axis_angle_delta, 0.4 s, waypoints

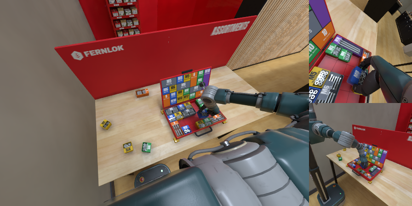R 329 -459 106, 4 20 -98, -22 -95 -21, 48, tips 15 15 124, 24 78 126, 6 78 126, -10 43 56, -22 42 51. Base. Head -20 55. Camera 119 -31 712, 54 -19 -82, -34 -94 0

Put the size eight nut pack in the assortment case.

position: 0.7 12.4 -0.7; rotation: 0.42 -0.06 0.90 14.4; gripper: 3.4; thumb: 0.1 2.0 -0.4; index: -0.1 -1.1 -0.2; middle: 0.0 -1.0 -0.2; ring: 0.0 0.0 0.0; little: 0.1 -0.1 0.1
base: 0.0 0.0 0.0
